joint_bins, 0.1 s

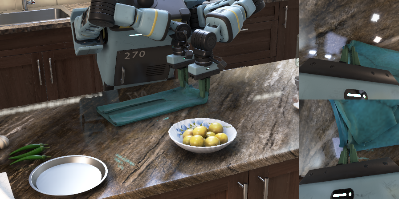R joints 147 1 -107 106 107 -65 86, 384 75 898, 7 6 -100, 24 -97 -4, 7. L joints 146 22 -118 97 -67 74 78, 510 108 895, -5 4 -100, 23 -97 -5, 7. Torso joints 341. Base. Camera 2039 -545 1536, -89 26 -37, 29 96 -3

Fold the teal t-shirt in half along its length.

128 136 130 134 125 133 128 17 130 122 128 123 130 135 128 17 128 128 128 128
